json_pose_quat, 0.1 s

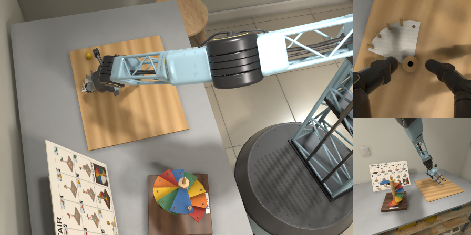R 732 -509 58, -3 -47 -88, -100 -1 4, 42, tips 0 -34 176, 30 121 160, 0 32 178, -30 125 157. Camera 987 345 1433, -27 -39 -88, -88 47 6
{"arm": {"position": [0.732, -0.509, 0.058], "rotation": [0.181, 0.693, -0.680, 0.157], "gripper": 0.042, "thumb": [0.000, -0.034, 0.176], "index": [0.030, 0.121, 0.160], "middle": [0.000, 0.032, 0.178], "ring": [-0.030, 0.125, 0.157]}}

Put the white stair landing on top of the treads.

{"arm": {"position": [0.732, -0.509, 0.044], "rotation": [0.180, 0.693, -0.679, 0.159], "gripper": 0.032, "thumb": [0.000, -0.028, 0.176], "index": [0.030, 0.125, 0.157], "middle": [0.000, 0.026, 0.178]}}
